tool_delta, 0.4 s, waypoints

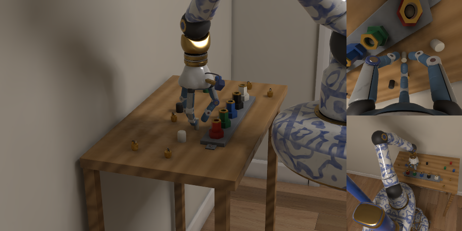R 43 590 1403, -1 100 0, -99 -1 -15, 23, tips 0 -20 146, 17 9 146, -17 10 146. Base. Camera 625, -1 38 92, 100 3 0

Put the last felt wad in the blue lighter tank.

R500500500500500500492t500504500i496498500m503498500 B500500500
